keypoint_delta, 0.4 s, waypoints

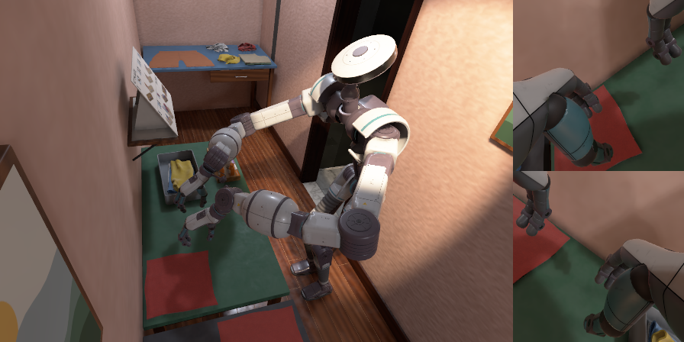R -211 981 968, 0 100 -1, -93 0 -38, 60, tips 21 18 153, 30 98 155, 6 98 155. L -158 980 790, -1 100 -1, 98 1 20, 60, tips 21 -18 153, 30 -98 155, 6 -98 154. Base. Camera 1110, 4 62 78, 100 -7 0

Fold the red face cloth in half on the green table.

R509527345504499501495499499t500500500i500500500m500499500 L505528341504499501495500499t500500500i500500500m500501500 B500500500
